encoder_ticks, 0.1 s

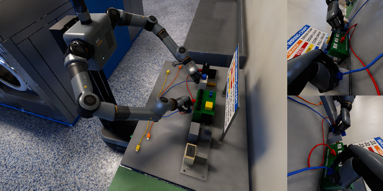R joints 47 63 -75 84 -22 8 56, 664 -180 63, 59 1 -81, 29 93 23, 4, tips 16 31 123, 24 57 124, 6 45 64, -14 43 57. L joints 53 48 -77 74 -31 5 71, 691 70 60, 57 -9 -82, -32 89 -32, 1, tips 10 -34 122, 24 -57 123, 6 -45 64, -14 -43 57. Torso joints 740. Camera 673 -764 844, -29 61 -74, 95 30 -13
2581,2762,1196,2998,1797,2139,2683,4,16,31,123,24,57,124,6,45,64,-14,43,57,2645,2589,1174,2886,1695,2099,2858,1,10,-34,122,24,-57,123,6,-45,64,-14,-43,57,740

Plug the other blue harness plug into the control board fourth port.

2581,2756,1196,2985,1800,2146,2681,0,24,60,111,22,31,111,6,44,64,-13,43,57,2617,2557,1218,2844,1699,2111,2832,0,20,-66,108,22,-29,108,6,-44,64,-13,-43,57,740
